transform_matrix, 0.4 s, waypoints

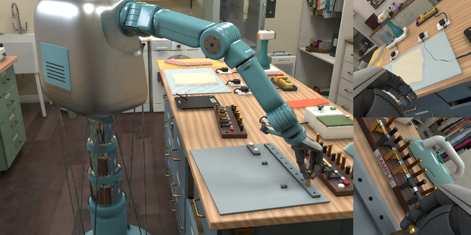R 176 -804 59, -9 -18 -98, 90 -44 0, 2, tips 15 38 124, 24 57 126, 6 53 125. L 482 320 223, 0 0 -100, -97 26 0, 60, tips 15 -9 125, 21 -84 126, 4 -85 125. Base. Camera -800 -1141 632, 69 62 -37, 67 -74 0
right matrix: 0.431 0.898 -0.093 0.176 0.879 -0.441 -0.185 -0.804 -0.207 -0.002 -0.978 0.059; gripper: 0.002; thumb: 0.015 0.038 0.124; index: 0.024 0.057 0.126; middle: 0.006 0.053 0.125
left matrix: -0.261 -0.965 0.001 0.482 -0.965 0.261 0.000 0.320 0.000 -0.001 -1.000 0.223; gripper: 0.060; thumb: 0.015 -0.009 0.125; index: 0.021 -0.084 0.126; middle: 0.004 -0.085 0.125
base: 0.000 0.000 0.000

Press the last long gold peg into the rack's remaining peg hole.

right matrix: 0.432 0.897 -0.092 0.178 0.878 -0.442 -0.185 -0.799 -0.207 -0.001 -0.978 0.083; gripper: 0.000; thumb: 0.016 0.046 0.122; index: 0.023 0.052 0.124; middle: 0.006 0.050 0.124
left matrix: -0.261 -0.965 0.001 0.481 -0.965 0.261 0.000 0.320 0.000 -0.001 -1.000 0.223
